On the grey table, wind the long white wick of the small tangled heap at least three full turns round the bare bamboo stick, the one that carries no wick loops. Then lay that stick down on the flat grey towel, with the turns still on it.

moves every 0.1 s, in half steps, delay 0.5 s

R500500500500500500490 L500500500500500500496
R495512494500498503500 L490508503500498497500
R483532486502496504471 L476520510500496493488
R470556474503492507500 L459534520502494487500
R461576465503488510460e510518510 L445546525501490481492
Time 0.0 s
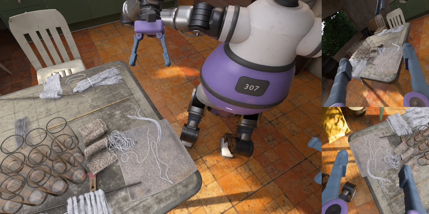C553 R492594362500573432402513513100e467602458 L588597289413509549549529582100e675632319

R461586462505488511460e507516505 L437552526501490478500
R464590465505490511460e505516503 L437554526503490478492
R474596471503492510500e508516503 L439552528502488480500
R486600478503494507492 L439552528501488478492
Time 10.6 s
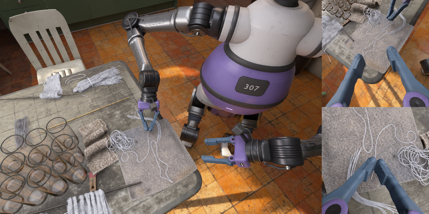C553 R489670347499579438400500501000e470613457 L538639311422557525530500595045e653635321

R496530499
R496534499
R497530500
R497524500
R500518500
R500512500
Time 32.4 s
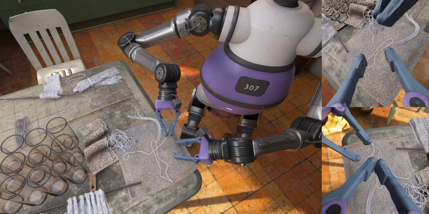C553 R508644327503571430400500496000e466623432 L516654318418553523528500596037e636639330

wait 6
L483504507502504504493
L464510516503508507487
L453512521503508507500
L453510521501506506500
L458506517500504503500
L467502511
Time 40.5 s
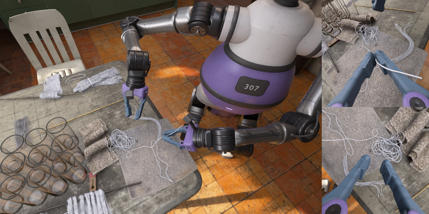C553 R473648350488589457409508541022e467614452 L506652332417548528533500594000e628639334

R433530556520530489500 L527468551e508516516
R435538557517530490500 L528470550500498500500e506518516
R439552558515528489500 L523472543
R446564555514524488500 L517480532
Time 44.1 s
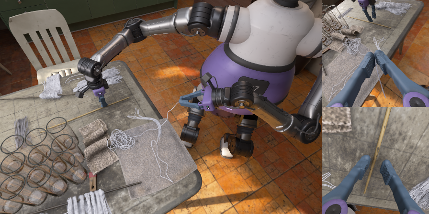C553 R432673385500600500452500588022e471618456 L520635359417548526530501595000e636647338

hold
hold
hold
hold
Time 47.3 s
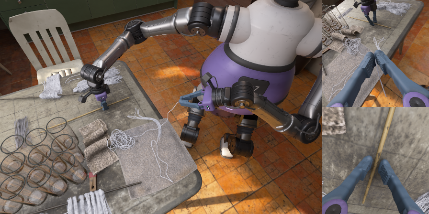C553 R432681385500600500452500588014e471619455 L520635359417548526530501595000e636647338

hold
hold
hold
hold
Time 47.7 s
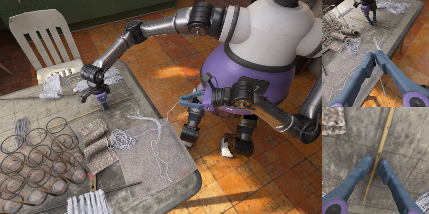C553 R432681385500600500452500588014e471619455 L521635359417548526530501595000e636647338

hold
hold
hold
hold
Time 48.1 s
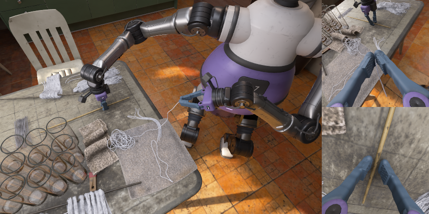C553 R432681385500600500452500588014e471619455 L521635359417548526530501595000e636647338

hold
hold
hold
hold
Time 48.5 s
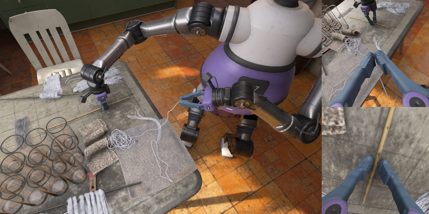C553 R432681385500600500452500588014e471619455 L521635359417548526530501595000e636647338

hold
hold
hold
hold
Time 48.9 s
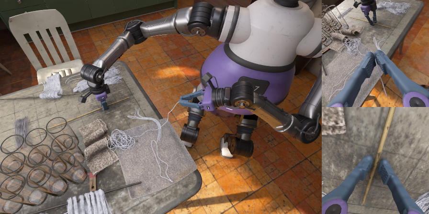C553 R432681385500600500452500588014e471619455 L521635359417548526530501595000e636647338

hold
hold
hold
hold
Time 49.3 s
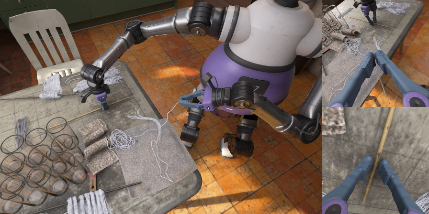C553 R432681385500600500452500588014e471619455 L521635359417548526530501595000e636647338

hold
hold
hold
hold
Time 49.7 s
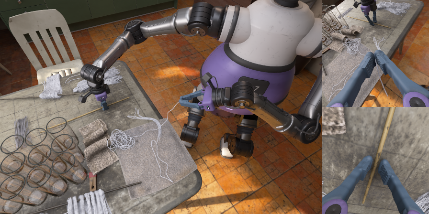C553 R432681385500600500452500588014e471619455 L521635359417548526530501595000e636647338

hold
hold
hold
hold
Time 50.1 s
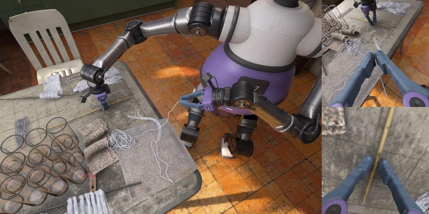C553 R432681385500600500452500588014e471619455 L521635359417548526530501595000e636647338

hold
hold
hold
hold
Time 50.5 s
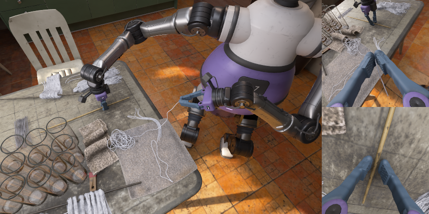C553 R432681385500600500452500588014e471619455 L521635359417548526530501595000e636647338

hold
R500502500500500500493
hold
hold
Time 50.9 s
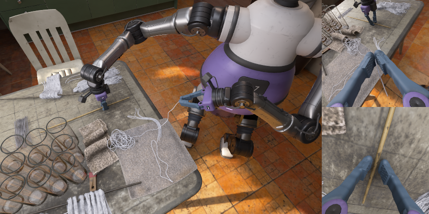C553 R432681385500600500452500588014e471619455 L521635359417548526530501595000e636647338

hold
R500502500
R511502505
R528502515
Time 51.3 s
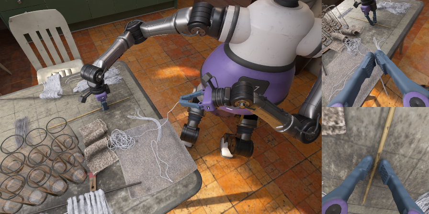C553 R432681385500600500452500588014e471619455 L521635359417548526530501595000e636647338

R551506529
R568506539
R576506544
R578508546
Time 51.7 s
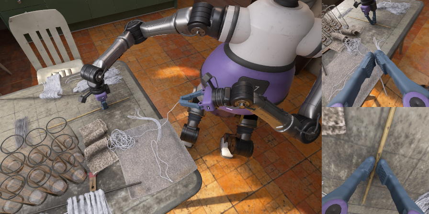C553 R432681385500600500452500587005e472620456 L520635359417548526530501595000e636647338

R581508545
R581506545
R580506547
R561506536
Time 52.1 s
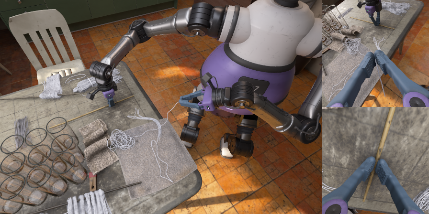C553 R444680392499600499451500587002e480623466 L521635359417548526530501595000e636647338

R475500487500500500500
R454500475
R481502489
hold
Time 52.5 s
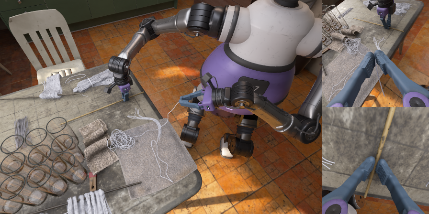C553 R461680401499600499452500587004e492625477 L521635359417548526531501595000e636647338

hold
R500502500
hold
hold
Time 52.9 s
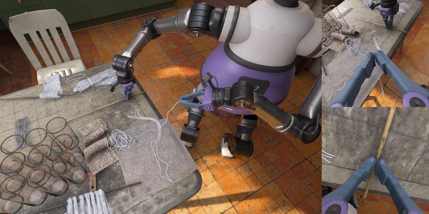C553 R460680400499600499452500587003e490625475 L520635359417549526530500595000e636647338

hold
hold
hold
hold
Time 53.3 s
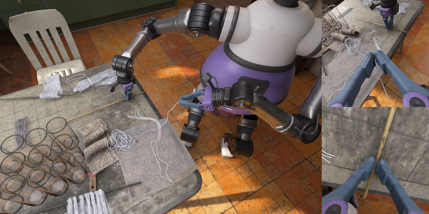C553 R460680401499600499452500587003e490625476 L520635359417548526530501595000e636647338

hold
hold
hold
hold
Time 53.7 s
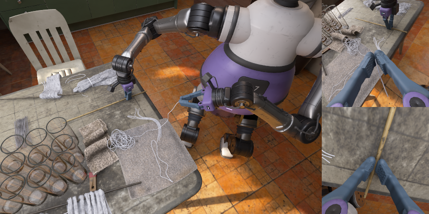C553 R460680401499600499452500587003e490625476 L520635359417548526530501595000e636647338

hold
hold
hold
hold
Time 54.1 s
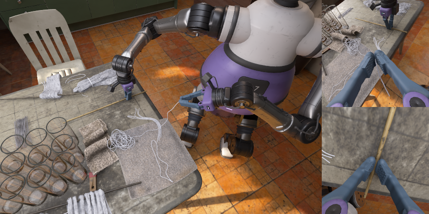C553 R460680401499600499452500587003e490625476 L520635359417548526530501595000e636647338

hold
hold
hold
hold
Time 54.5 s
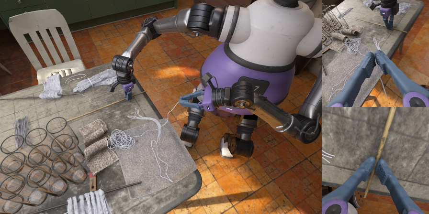C553 R460680401499600499452500587003e490625476 L520635359417548526530501595000e636647338

hold
hold
hold
hold
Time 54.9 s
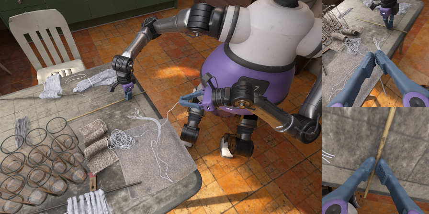C553 R460680401499600499452500587003e490625476 L520635359417548526530501595000e636647338

hold
hold
hold
hold
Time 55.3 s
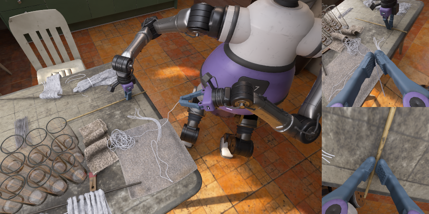C553 R460680401499600499452500587003e490625476 L520635359417548526530501595000e636647338

hold
hold
hold
hold
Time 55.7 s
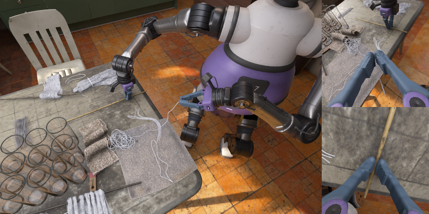C553 R460680401499600499452500587003e490625476 L520635359417548526530501595000e636647338

hold
hold
hold
hold
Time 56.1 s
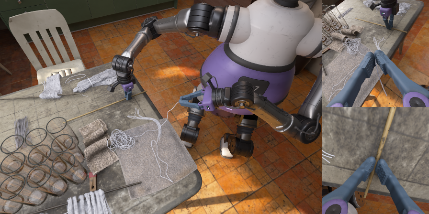C553 R460680401499600499452500587003e490625476 L520635359417548526530501595000e636647338

hold
hold
hold
hold
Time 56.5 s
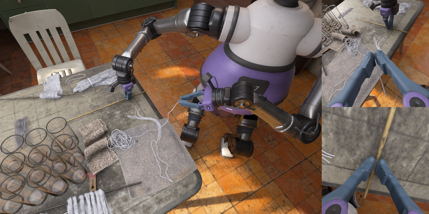C553 R460680401499600499452500587003e490625476 L520635359417548526530501595000e636647338

hold
hold
hold
hold
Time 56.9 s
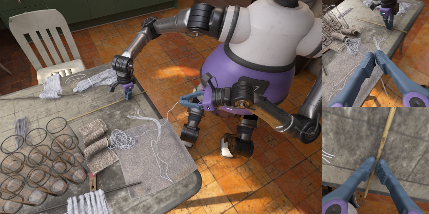C553 R460680401499600499452500587003e490625476 L520635359417548526530501595000e636647338

hold
hold
hold
hold
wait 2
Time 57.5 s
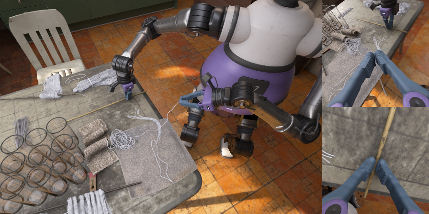C553 R460680401499600499452500587003e490625476 L520635359417548526530501595000e636647338

hold
hold
hold
hold
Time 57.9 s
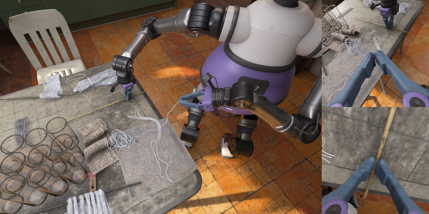C553 R460680401499600499452500587003e490625476 L520635359417548526530501595000e636647338

hold
hold
hold
hold
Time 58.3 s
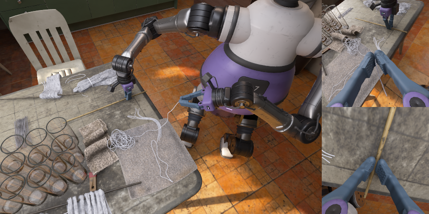C553 R460680401499600499452500587003e490625476 L520635359417548526530501595000e636647338

hold
hold
hold
hold
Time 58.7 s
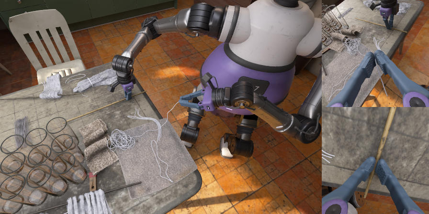C553 R460680401499600499452500587003e490625476 L520635359417548526530501595000e636647338

hold
hold
hold
hold
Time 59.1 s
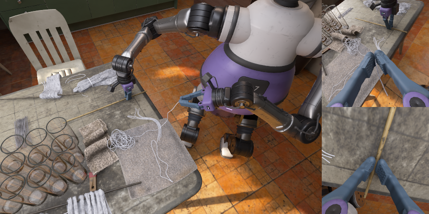C553 R460680401499600499452500587003e490625476 L520635359417548526530501595000e636647338

hold
R500504500501500498507
R500506500
R500508500501500498500
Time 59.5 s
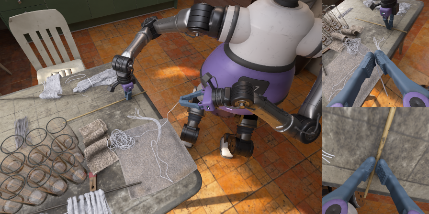C553 R460680401499600499452500587003e490625476 L520635359417548526530501595000e636647338

hold
hold
R500508500500500500494
hold
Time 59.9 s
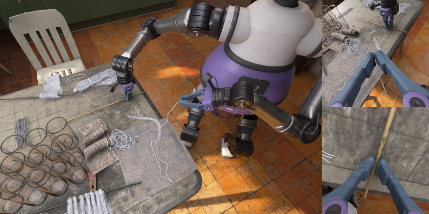C553 R460681401500600500452500587012e490625475 L521635359417548526530501595000e636647338

hold
hold
R502506501
R508506506
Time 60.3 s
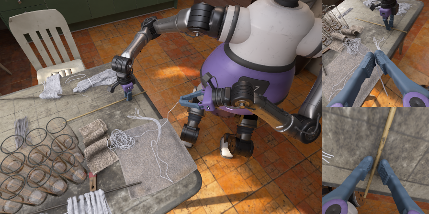C553 R460681401500600500452500587012e489625475 L521635359417548526530501595000e636647338

R521506512
R533506519
R541506525
R545504527
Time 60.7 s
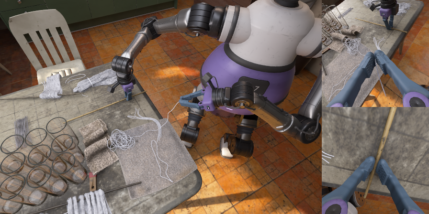C553 R460681401500600500452500587005e490625475 L521635359417548526530501595000e636647338

R546504525e547514524
R544504524e555524519
R543504523e549516520
R537504521
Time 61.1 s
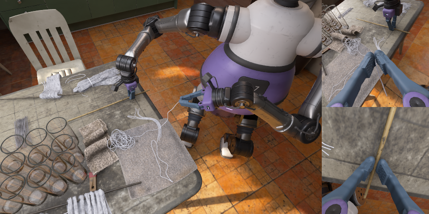C553 R465681403500600500452500587005e493626478 L521635359417548526530501595000e636647338

R527504514500500500518
R514504508
R505504503
hold
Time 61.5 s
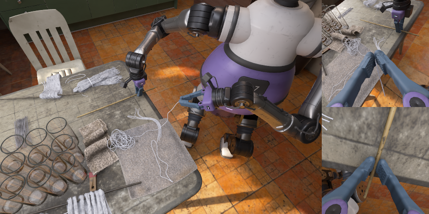C553 R476681409500600500452500587005e505629484 L521635359417548526530501595000e636647338

hold
hold
R507506497498500496500
R519500504489500492500e543514509
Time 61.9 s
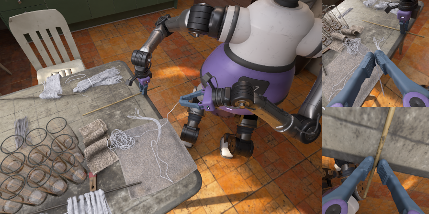C553 R479681412499600500452499588016e508628486 L521635359417548526530501595000e636647338

R532494513479500488500e583526515
R532490518472500485500e600530512
R522492518470500484500e595530501
R517494517468500482500e587530491
